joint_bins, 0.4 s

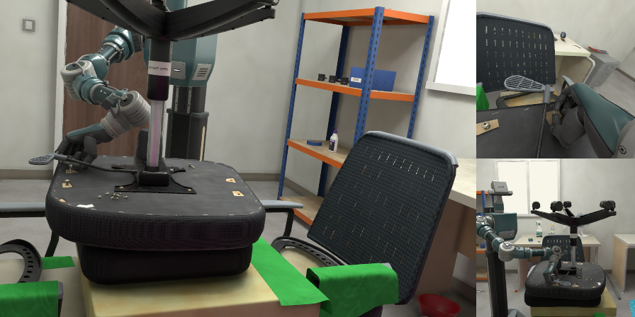R joints 63 -4 -85 65 22 -111 153, 604 65 821, 42 -2 -91, 12 -99 8, 0, tips 15 36 106, 20 55 108, 7 44 74, -10 41 67, -22 40 60. Torso joints 672. Camera 1526 889 1144, -91 -37 -21, -40 91 11

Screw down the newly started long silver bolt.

128 128 128 128 128 128 128 9 128 123 129 126 135 130 128 128 128 128 128 128 128 128 128 128
